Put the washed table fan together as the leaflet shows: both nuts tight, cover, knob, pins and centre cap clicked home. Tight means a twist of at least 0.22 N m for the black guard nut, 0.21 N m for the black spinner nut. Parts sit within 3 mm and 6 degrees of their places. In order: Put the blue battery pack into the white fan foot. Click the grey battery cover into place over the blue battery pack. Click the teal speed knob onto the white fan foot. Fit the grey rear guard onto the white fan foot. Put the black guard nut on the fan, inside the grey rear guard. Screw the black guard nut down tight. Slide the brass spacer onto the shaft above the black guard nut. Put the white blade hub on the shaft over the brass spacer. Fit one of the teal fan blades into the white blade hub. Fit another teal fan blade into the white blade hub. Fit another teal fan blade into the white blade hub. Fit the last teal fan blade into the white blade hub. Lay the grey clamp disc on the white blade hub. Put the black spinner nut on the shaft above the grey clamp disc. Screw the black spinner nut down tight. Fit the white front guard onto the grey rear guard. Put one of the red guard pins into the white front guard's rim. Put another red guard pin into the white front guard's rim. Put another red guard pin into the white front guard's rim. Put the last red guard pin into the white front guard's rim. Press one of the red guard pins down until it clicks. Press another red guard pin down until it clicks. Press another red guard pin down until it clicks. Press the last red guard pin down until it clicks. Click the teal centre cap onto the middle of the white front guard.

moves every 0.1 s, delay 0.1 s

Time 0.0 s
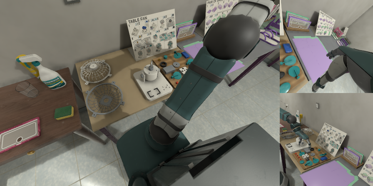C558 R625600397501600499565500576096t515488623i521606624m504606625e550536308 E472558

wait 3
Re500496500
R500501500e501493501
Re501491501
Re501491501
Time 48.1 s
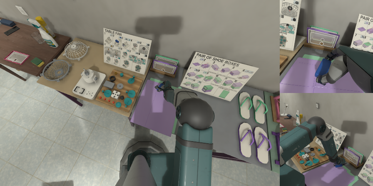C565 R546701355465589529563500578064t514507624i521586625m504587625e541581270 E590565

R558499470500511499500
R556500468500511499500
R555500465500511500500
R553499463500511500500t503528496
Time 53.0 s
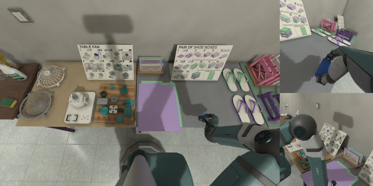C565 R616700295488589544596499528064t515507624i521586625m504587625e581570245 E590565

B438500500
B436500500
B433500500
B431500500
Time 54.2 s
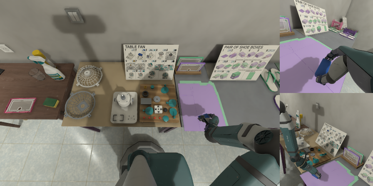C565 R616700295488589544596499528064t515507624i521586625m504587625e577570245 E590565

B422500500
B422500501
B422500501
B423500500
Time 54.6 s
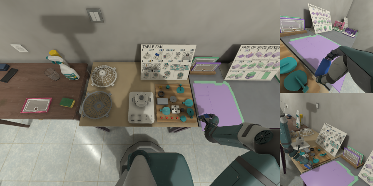C565 R616700295488589544596499528064t515507624i521586625m504587625e582570245 E590565

B423500500
B424500500
B425500500
B427500500
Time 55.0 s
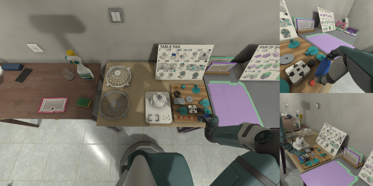C565 R616700295488589544596499528064t515507624i521586625m504587625e582570245 E590565

B428500500
B429500500
B430500500
B433500500
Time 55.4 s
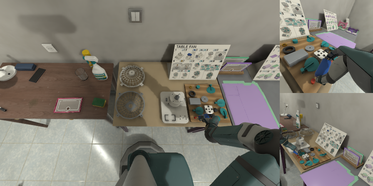C565 R616700295488589544596499528064t515507624i521586625m504587625e582570245 E590565

B435500500
B437500500
B439500500
B442500500
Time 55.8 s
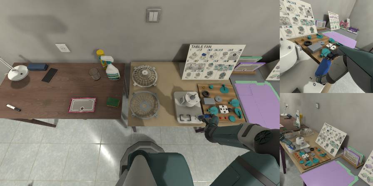C565 R616700295488589544596499528064t515507624i521586625m504587625e582570245 E590565

B445500500
B448500500
B451500500
B454500500
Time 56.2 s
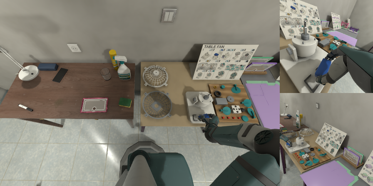C565 R616700295488589544596499528064t515507624i521586625m504587625e582570245 E590565

B457500500
B460500500
B464500500
B467500500
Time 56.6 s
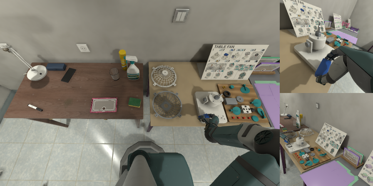C565 R616700295488589544596499528064t515507624i521586625m504587625e582570245 E590565

B471500500
B475500500
B479500500
B483500500
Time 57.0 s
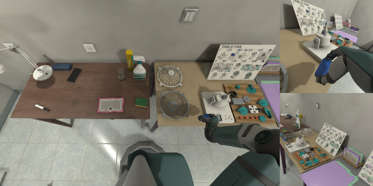C565 R617700295488589544596499528064t515507624i521586625m504587625e582570245 E590565

B486500500
B490500500
B494500500
hold
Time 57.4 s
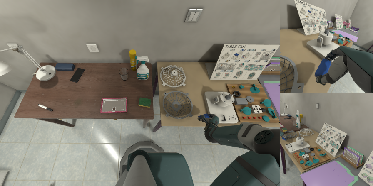C565 R616700295488589544596499528064t515507624i521586625m504587625e582570245 E590565

hold
R500503500
R500508501
R500514502
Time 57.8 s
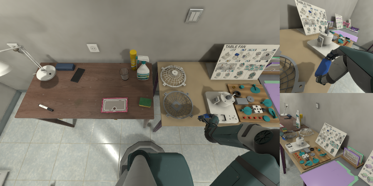C565 R616701295488589544596499528064t515507624i521586625m504587625e582570246 E590565

R500518502500500500500
R500515502
R500510501
R500505500
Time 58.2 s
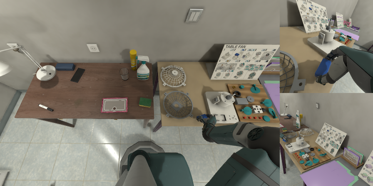C565 R616707296488589544596499529064t515507624i521586625m504587625e583576248 E590565

hold
hold
hold
R500503500
R499507501500499499500
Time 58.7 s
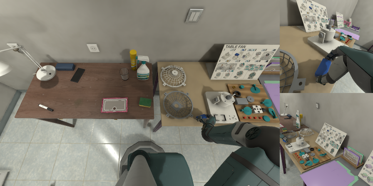C565 R616709296488589544596499529064t515507624i521586625m504587625e584577248 E590565

R499511501
R499513500499499500500i500481499m500490498
R499510500
R500506500
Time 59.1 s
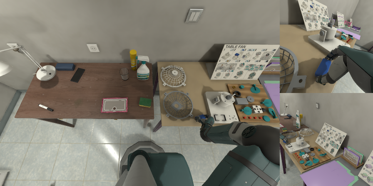C565 R616713296488589543595498530064t515507624i521586625m504587625e585581250 E590565

hold
R500501499
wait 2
Rt501515499i500490500m500495499
Rt500499500i500499500m500499500
Rt500498500i500502500m500502500
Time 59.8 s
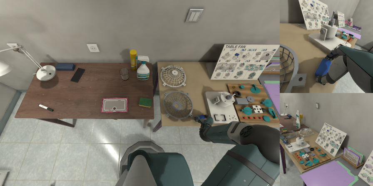C565 R616715297488590543595499530064t515507624i521586626m504587625e585583250 E590565

Rt500496500i500504500m500504500
Rt500490500i500511500m500511500
Rm500512500
Rt500495500i500504500m500511500
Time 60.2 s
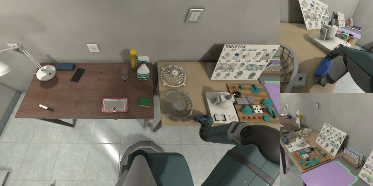C565 R616715296488590543595499530075t515501624i521592626m504590625e585583250 E590565

Rt500501500m500507500
R500498501
R500494501
R500487500m500496500
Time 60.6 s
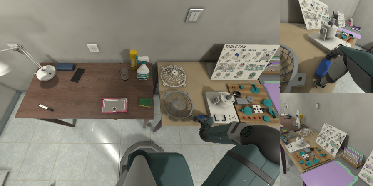C565 R616715296488590543595499530086t515497624i521596626m504602625e585583250 E590565

R500479500m500494500
R500479500
R499484500
R500490500
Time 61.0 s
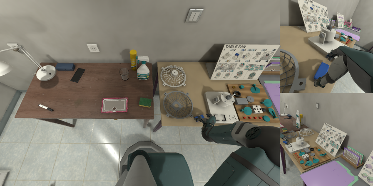C565 R616707296488590543595499530084t515498624i521596626m504597625e583576248 E590565

hold
hold
hold
R495497503500498499500t500506500i500495500m500494500
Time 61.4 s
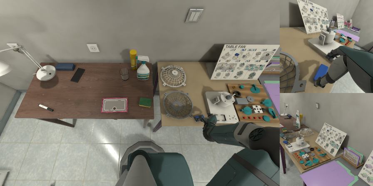C565 R616705296488590543595499530083t515498624i521596626m504596625e583574247 E590565

R488492506499495499500t500512500i500489500m500488500
R477485510497491498500t500512500m500488500
R467479514496487497500t500505500i500491499m500495500
R457473517495484496500t500504500i500496500m500495500
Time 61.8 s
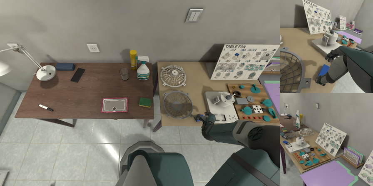C565 R611702299487591540593498537064t515508624i521587626m504586625e579570248 E590565

R451468518494481495500t499500500i500501500m499500500
R447466517494480494500t500507500i500498500m500497500
R445466515494479494500t500502500i500498500
R443466512494479494500t500506500i500495500m500497500
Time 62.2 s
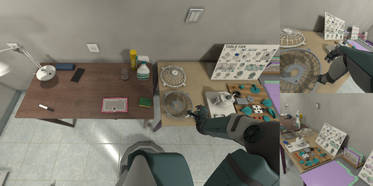C565 R592689305485595529580495560058t515511624i521584626m504583625e566558248 E590565

R444467510495479494500t500499500i500499500m500499500
R448470507496481495500
R456474505496484496500
R468481503497488497500
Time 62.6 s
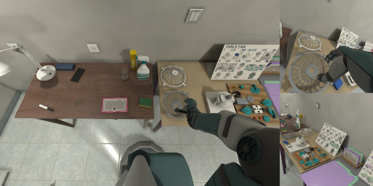C565 R571675308487598517558493581052t515513624i521581625m504581625e551545242 E590565

R479488502498492498500
R488495501
R495498501
hold
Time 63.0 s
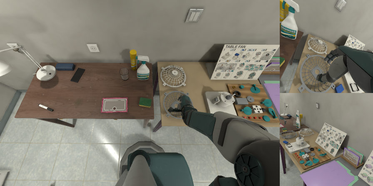C565 R561670309489599513548494588054t515512624i521581625m504581625e545541238 E590565

hold
hold
B504500500
B513500500
B523500500
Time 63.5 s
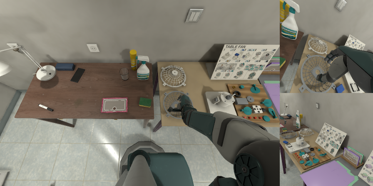C565 R561670309489599513548494588054t515512624i521581625m504581625e546541238 E590565

B533500500
B541500500
B549500500
B555500500
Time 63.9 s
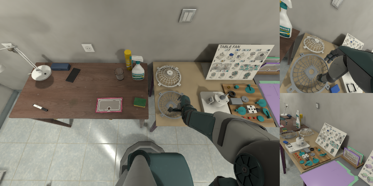C565 R561670309489599513548494588054t515512624i521581625m504581625e546541238 E590565

B561500501
B565500501
B568500500
R500500500 B570500500
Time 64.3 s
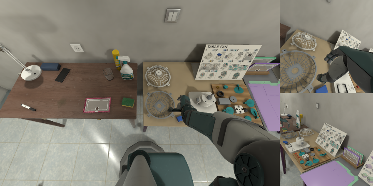C565 R561670309488599513548494588054t515512624i521581625m504581625e545541238 E590565

B571500500
B570500500
B567500500
B563500501
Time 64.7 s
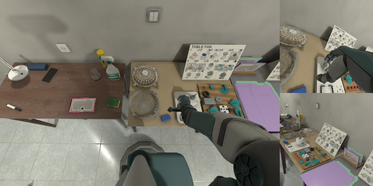C565 R561670309488598513548494588054t515512624i521581625m504581625e545541238 E590565

B558500501
B552500500
B545500500
B536500500
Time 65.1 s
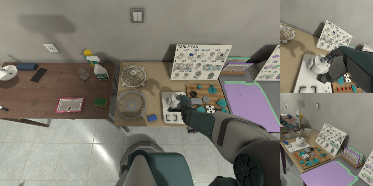C565 R561670309488598513548494588054t515512624i521581625m504581625e545541238 E590565

B527500500
B518500500
B509500500
hold
